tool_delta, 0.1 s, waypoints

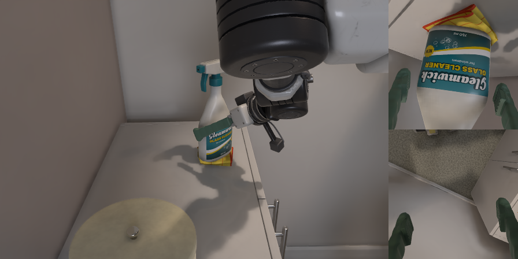R 461 126 789, 0 100 0, -82 0 -57, 124. L 52 402 772, -51 57 64, -78 0 -62, 124. Camera 1298, -1 47 88, 100 3 0

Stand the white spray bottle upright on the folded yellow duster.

R500500500 L501500436500500500500
